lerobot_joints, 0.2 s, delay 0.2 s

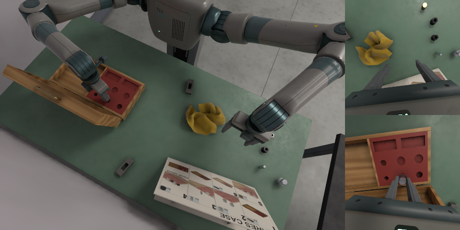R joints 98 32 -86 106 -81 96 -90, 569 -124 89, 0 0 -100, 26 97 0, 27. L joints -17 120 19 107 118 -81 20, 487 488 162, 0 -1 -100, 7 100 -2, 94. Torso joints 558. Base. Camera 773 308 900, -32 -12 -94, -46 89 4
{"right_j1.pos": 98.1, "right_j2.pos": 31.9, "right_j3.pos": -86.1, "right_j4.pos": 106.1, "right_j5.pos": -81.2, "right_j6.pos": 96.0, "right_j7.pos": -90.0, "right_grip.pos": 21, "left_j1.pos": -17.2, "left_j2.pos": 120.3, "left_j3.pos": 18.9, "left_j4.pos": 107.3, "left_j5.pos": 118.2, "left_j6.pos": -80.6, "left_j7.pos": 20.4, "left_grip.pos": 73, "t1.pos": 558.4, "forward.pos": 0.0, "left.pos": 0.0, "turn_left.pos": 0.0}

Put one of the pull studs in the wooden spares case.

{"right_j1.pos": 98.0, "right_j2.pos": 32.0, "right_j3.pos": -86.1, "right_j4.pos": 106.3, "right_j5.pos": -81.3, "right_j6.pos": 95.9, "right_j7.pos": -89.9, "right_grip.pos": 13, "left_j1.pos": -20.4, "left_j2.pos": 114.5, "left_j3.pos": 16.4, "left_j4.pos": 89.7, "left_j5.pos": 113.1, "left_j6.pos": -84.5, "left_j7.pos": -2.5, "left_grip.pos": 65, "t1.pos": 558.5, "forward.pos": 0.0, "left.pos": 0.1, "turn_left.pos": 0.0}
